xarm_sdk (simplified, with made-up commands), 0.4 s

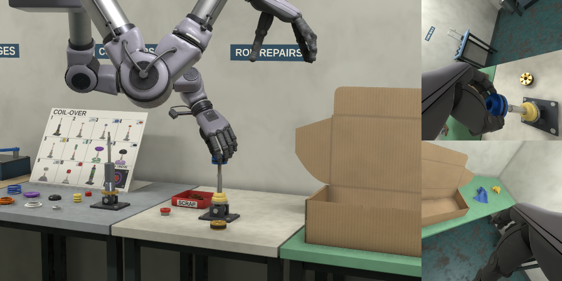R 479 -199 1262, 0 0 -100, 100 0 0, 96, tips 15 -12 123, 26 105 124, 5 106 125, -16 106 122, -40 102 103. L 412 334 963, 30 8 -95, -26 97 0, 39, tips 15 -21 124, 23 -75 125, 5 -75 125, -13 -68 122, -33 -69 110. Base. Camera 182 -1601 1286, 11 98 -14, 99 -11 0
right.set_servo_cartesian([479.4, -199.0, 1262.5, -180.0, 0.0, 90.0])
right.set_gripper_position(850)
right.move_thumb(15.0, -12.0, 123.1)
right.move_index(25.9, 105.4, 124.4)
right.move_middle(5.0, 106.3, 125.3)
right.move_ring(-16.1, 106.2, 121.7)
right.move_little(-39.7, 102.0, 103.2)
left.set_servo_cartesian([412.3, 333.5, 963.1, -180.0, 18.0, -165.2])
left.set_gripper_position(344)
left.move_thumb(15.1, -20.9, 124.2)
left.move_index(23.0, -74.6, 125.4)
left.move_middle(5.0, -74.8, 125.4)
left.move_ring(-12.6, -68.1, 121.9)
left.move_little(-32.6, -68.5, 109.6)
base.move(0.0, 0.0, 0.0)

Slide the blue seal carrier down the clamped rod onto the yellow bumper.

left.set_servo_cartesian([412.8, 333.4, 953.4, -180.0, 18.0, -165.2])
left.set_gripper_position(213)
left.move_thumb(18.1, -45.0, 118.0)
left.move_index(22.0, -59.6, 122.2)
left.move_middle(5.0, -65.9, 123.2)
left.move_ring(-12.8, -68.0, 122.0)
left.move_little(-32.9, -68.3, 109.6)
base.move(-0.1, 0.2, 0.0)
